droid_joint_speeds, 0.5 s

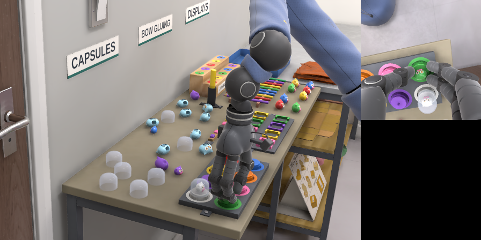R joints -19 137 28 119 -66 37 141, 615 -391 832, 1 0 -100, 99 10 1, 23, tips 0 -24 176, 15 20 178, -15 23 178. Torso joints 296. Base. Camera 1520 265 1452, -68 -63 -37, -69 72 5

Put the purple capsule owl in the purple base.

[0.15, 0.00, -0.12, -0.07, -0.10, 0.09, -0.44, 0.81, 0.000, -0.006, 0.000, 0.000, 0.007, 0.000, 0.000, 0.006, 0.000, 0.000, 0.000, 0.000, 0.000]
